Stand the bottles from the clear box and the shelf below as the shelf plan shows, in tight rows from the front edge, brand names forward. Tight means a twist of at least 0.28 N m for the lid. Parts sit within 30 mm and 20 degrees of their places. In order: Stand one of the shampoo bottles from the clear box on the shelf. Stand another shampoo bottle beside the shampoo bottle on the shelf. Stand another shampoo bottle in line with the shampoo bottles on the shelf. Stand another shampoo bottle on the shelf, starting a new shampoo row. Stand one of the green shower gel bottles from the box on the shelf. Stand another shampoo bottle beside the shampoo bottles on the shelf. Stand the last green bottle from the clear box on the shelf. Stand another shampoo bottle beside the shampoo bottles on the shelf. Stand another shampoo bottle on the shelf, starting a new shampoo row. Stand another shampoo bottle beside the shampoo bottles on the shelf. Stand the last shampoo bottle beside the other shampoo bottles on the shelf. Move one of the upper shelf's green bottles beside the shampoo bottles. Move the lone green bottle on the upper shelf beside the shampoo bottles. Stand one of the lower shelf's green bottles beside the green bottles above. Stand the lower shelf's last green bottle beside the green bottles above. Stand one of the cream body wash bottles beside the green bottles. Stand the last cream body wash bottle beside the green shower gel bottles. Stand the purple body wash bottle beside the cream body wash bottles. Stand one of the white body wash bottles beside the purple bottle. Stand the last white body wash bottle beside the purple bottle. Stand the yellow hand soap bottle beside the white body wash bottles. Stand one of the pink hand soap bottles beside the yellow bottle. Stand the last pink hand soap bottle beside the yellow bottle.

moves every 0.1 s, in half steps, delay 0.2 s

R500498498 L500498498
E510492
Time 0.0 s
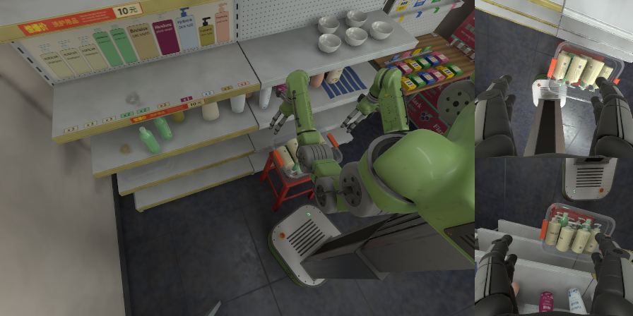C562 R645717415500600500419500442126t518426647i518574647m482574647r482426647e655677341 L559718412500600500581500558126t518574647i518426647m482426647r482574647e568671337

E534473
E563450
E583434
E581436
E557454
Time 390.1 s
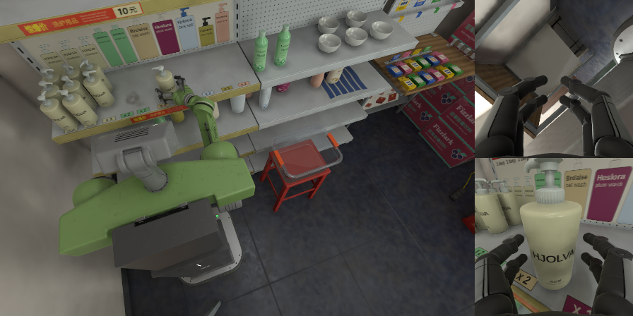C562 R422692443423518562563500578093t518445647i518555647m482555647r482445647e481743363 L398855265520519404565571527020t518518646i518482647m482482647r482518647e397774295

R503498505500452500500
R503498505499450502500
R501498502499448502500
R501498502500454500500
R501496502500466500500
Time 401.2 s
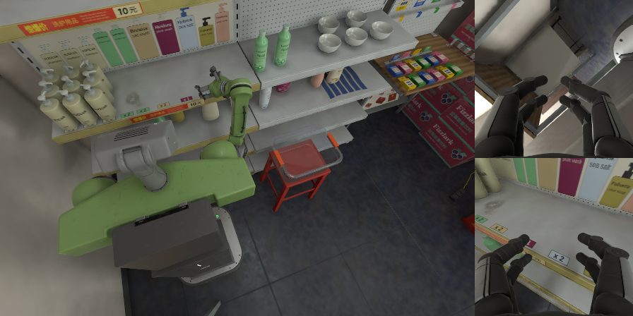C562 R474686442440549563568491572076t518454647i518546647m482546647r482453647e504726377 L398855265519519404565571527020t518518646i518482647m482482647r482518647e397774295

R628498534502502509500
R626498540505504510500
R624500545509504511500
R621502550511506512500
R619506554513506512500
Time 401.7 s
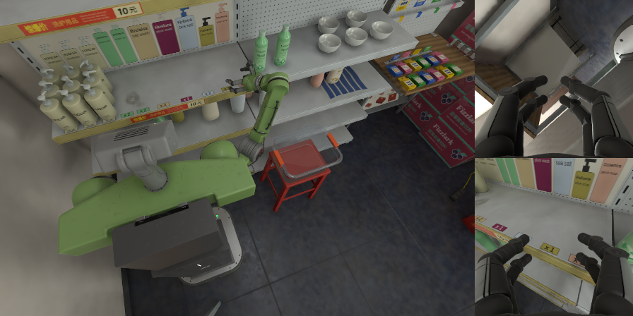C562 R508685451437544564570496571076t518454647i518546647m482546647r482453647e522721378 L398855265520519404565571527020t518518646i518482647m482482647r482518647e397774295

R619506556514508515500
R617506556516510517500
R609502547516512517500
R595494532516512517500
R568490518512510514500
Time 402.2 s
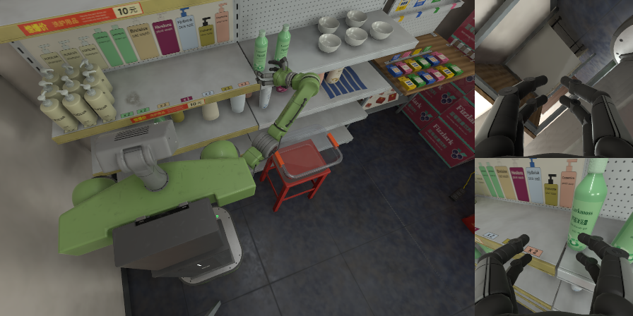C562 R540686466436527571574498567076t518454647i518546647m482546647r482453647e537716381 L398855265520519404565571527020t518518646i518482647m482482647r482518647e397774295

R529494507
hold
hold
R496498501500500500500
hold
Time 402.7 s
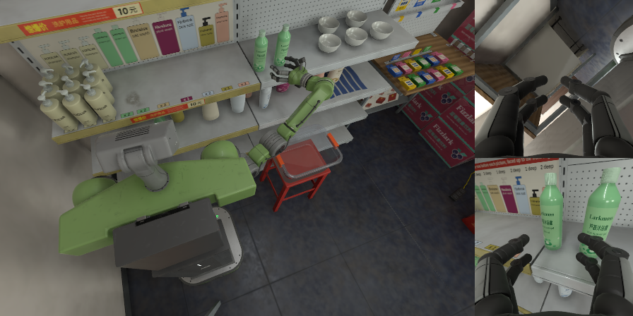C562 R552684469438518576577500563076t518454647i518546647m482546647r482453647e541715380 L398855265519519404565571527020t518518646i518482647m482482647r482518647e397774295

hold
R480498517t500498500i500502500m500502500r500499500
R461500534
R448502549
R446502557500500500500
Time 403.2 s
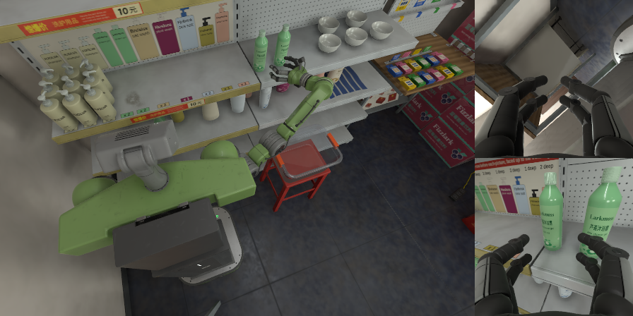C562 R550684472437517576577500564078t518453647i518547647m482547647r482453647e539715383 L398855265519519404565571527020t518518646i518482647m482482647r482518647e397774295

R445502559
R448504555
R457504548
R463502539
R472500529
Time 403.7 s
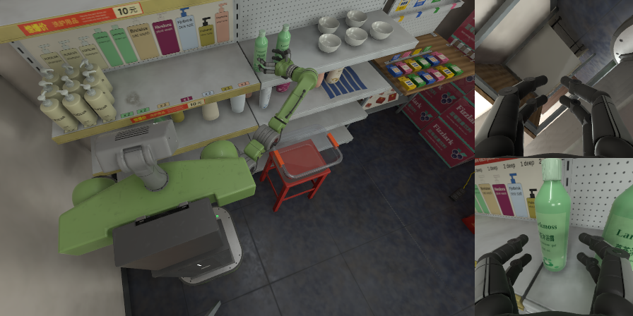C562 R536686487437518576577500564080t518452647i518548647m482548647r482452647e533715390 L398855265519519404565571527020t518518646i518482647m482482647r482518647e397774295

R480500519
R489500509
hold
hold
hold
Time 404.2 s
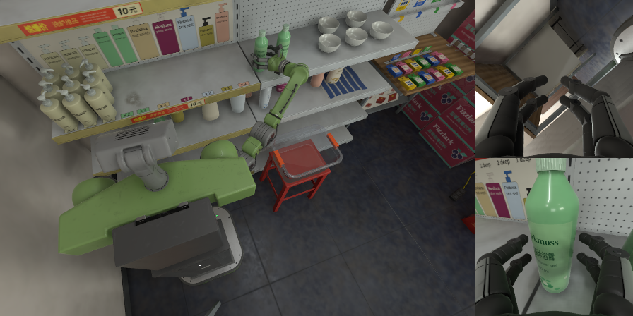C562 R531687494437518576577500564080t518452647i518548647m482548647r482452647e530715393 L398855265519519404565571527020t518518646i518482647m482482647r482518647e397774295

hold
R497496495
R495496494
hold
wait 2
Rt500505500i500495500m500496500r500505500
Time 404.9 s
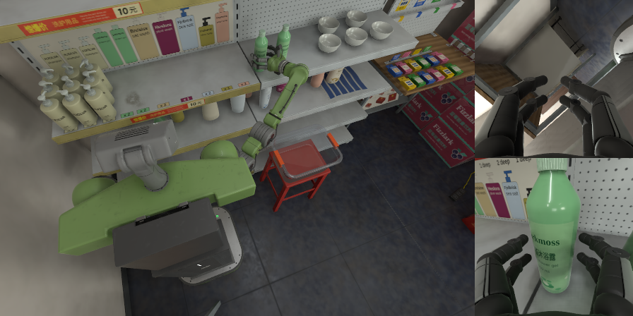C562 R531686493437517576577500564080t518452647i518548647m482548647r482452647e530715393 L398855265519519404565571527020t518518646i518482647m482482647r482518647e397774295

hold
Rt500505500m500496500r500505500
Rt500504500i500495500m500496500r500505500
Rt500504500i500495500m500496500r500505500
Rt500504500i500495500m500495500r500505500
Rt500505500i500495500m500495500r500505500
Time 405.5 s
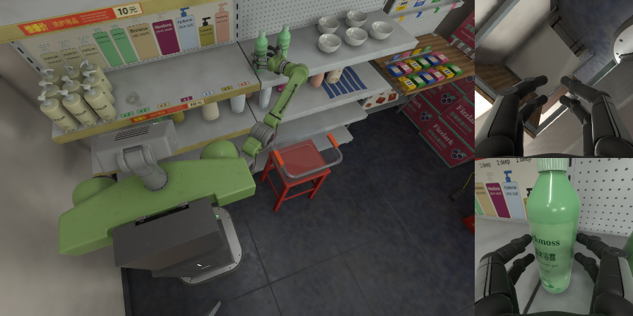C562 R531686493437517576577500564065t518459647i518541647m482542647r482460647e530715393 L398855265519519404565571527020t518518646i518482647m482482647r482518647e397774295

Rt500505500i500495500m500495500r500505500
Rt500505500i500495500m500495500r500505500
Rt500501500i500499500m500499500r500501500
Rt500509498i500486497m500486497r500514497
Rt500519495i500472493m500472493r500527493
Rt500525493i500463488m500463488r500536488
Rt500524493
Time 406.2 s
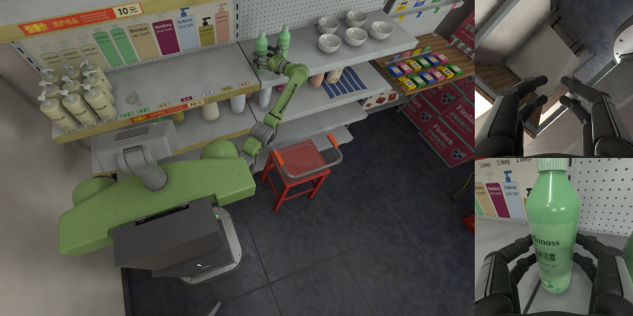C562 R531686493437518576577500564053t518466646i518535646m482536646r482466646e530715393 L398855265519519404565571527020t518518646i518482647m482482647r482518647e397774295

hold
Rm500466489
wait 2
R499486498
R495472494
R474454482501496502500
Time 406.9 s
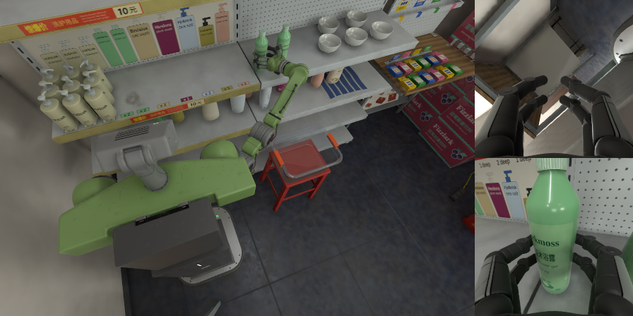C562 R531686493437518576577500564051t518467646i518534646m482535646r482467646e530715393 L398855265519519404565571527020t518518646i518482647m482482647r482518647e397774295

R449446468501492502500e489500501
R420448453501488502500
R398458443501486504500
R383468436499486504500
R375474436495486503500
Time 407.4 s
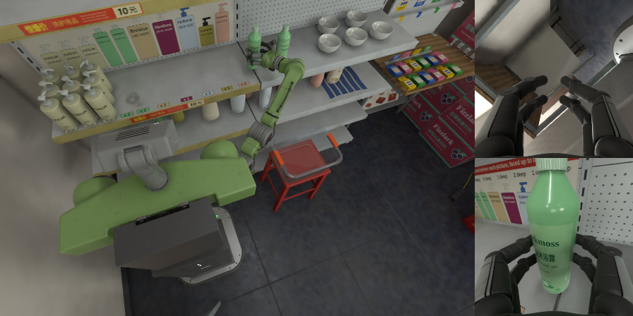C562 R516676485432516571572502569051t518467646i518534646m482535646r482467646e526716392 L398855266519519404565571527020t518518646i518482647m482482647r482518647e397774295

R370480438493488502500
R369486442492488500500
R368490444490490497500
R368492446491492495500
R365494447492494493500
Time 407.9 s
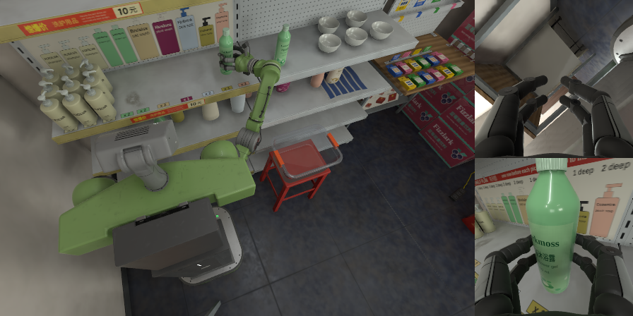C562 R483672470425520564566507575051t518467646i518534646m482535646r482467646e511722389 L398855265519519404565571527020t518518646i518482647m482482647r482518647e397774295

R365496447493496494500
R366496446495498494500e426512495
R368496444497498495500
R371494443
R372494439502498499500
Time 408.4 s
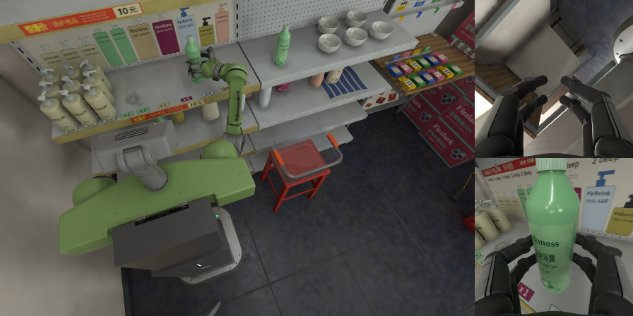C562 R448672457425527561565507576051t518467646i518534646m482535646r482467646e492725387 L398855265519519404565571527020t518518646i518482647m482482647r482518647e397774295

R373494435504498501500
R376498432503496503500e420520474
R379504431503494505500e424526473
R378510432505492506500
R378516432507492504500
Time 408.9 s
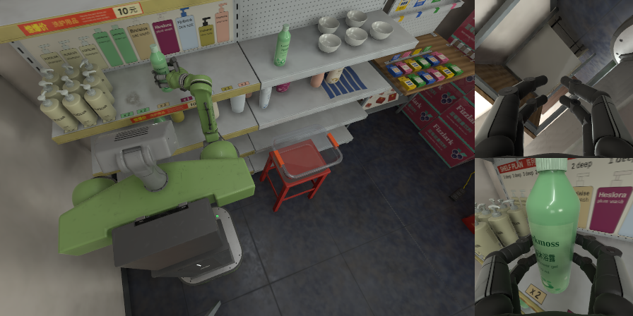C562 R414672441424525560563507577051t518467646i518534646m482535646r482467646e471729380 L398855265520519404565571527020t518518646i518482647m482482647r482518647e398774294

R381522436510490503500
R398526445510490503500
R421524458510492501500
R455514476508494500500
hold
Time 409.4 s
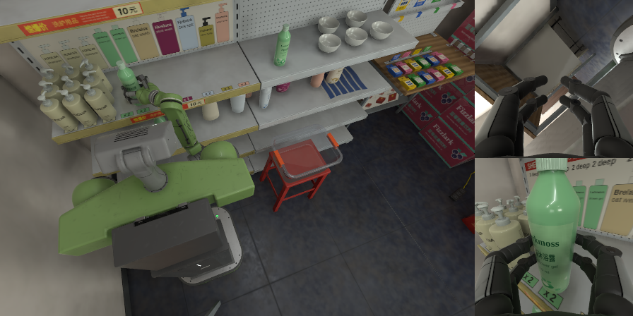C562 R386678426419518556557502582051t518467646i518534646m482535646r482467646e456737369 L398855265520519404565571527020t518518646i518482647m482482647r482518647e398774294

hold
hold
hold
hold
hold
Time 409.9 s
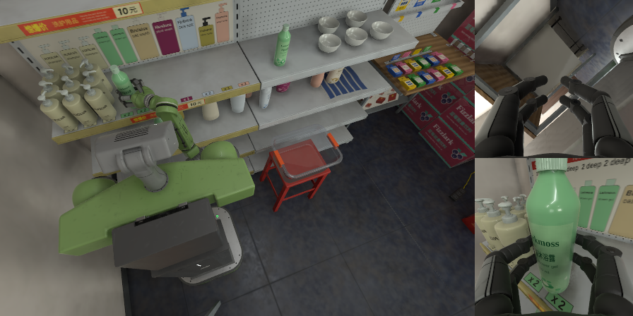C562 R384679426419518555556500583051t518467646i518534646m482535646r482467646e456738369 L398855265520519404565571527020t518518646i518482647m482482647r482518647e398774294

R504498499
hold
R505496497
hold
hold
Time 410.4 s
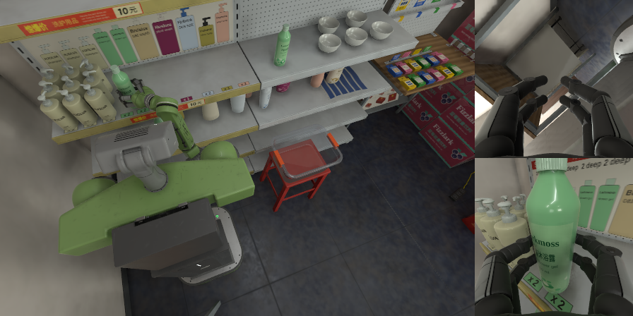C562 R384679426419518555556500583051t518467646i518534646m482535646r482467646e456738369 L398855265520519404565571527020t518518646i518482647m482482647r482518647e398774294

R489502507
R476506516
R463512525
R459512527
R454514528
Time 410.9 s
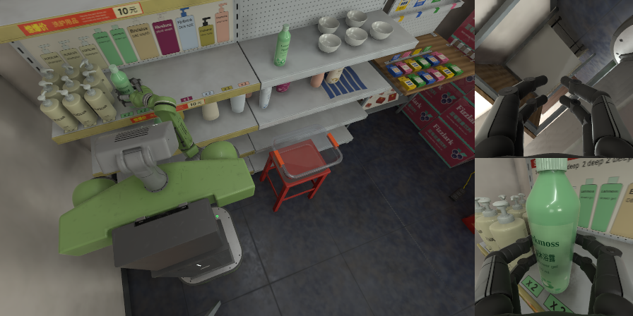C562 R379680429419518555556500583051t518467646i518534646m482535646r482467646e454738370 L398855265520519404565571527020t518518646i518482647m482482647r482518647e398774294

R457510527
R463508525501500498500
R469506520
R476506516
R485506510
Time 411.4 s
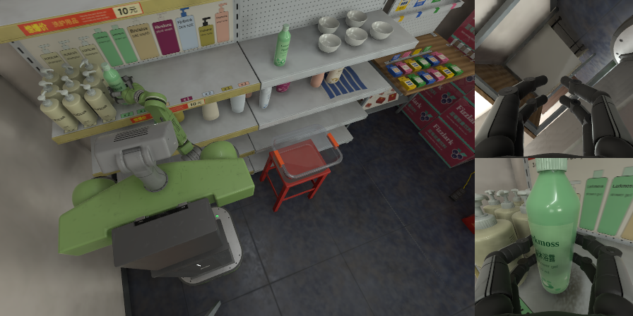C562 R368684437419519555556500583051t518467646i518534646m482535646r482467646e450737373 L398855265520519404565571527020t518518646i518482647m482482647r482518647e398774294

R493506504
R500506500
Re499512504
R503498497
hold
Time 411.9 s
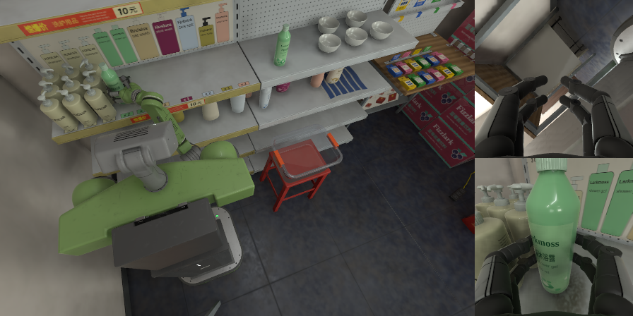C562 R366686439419519555556500583051t518467646i518534646m482535646r482467646e449738373 L398855265520519404565571527020t518518646i518482647m482482647r482518647e398774294

hold
R502498499t500512497i500482496m500482496r500518496
Rt500499500i500499500m500499500r500501500
Ri500501500m500501500r500499500
Rt500499500i500501500m500501500r500499500
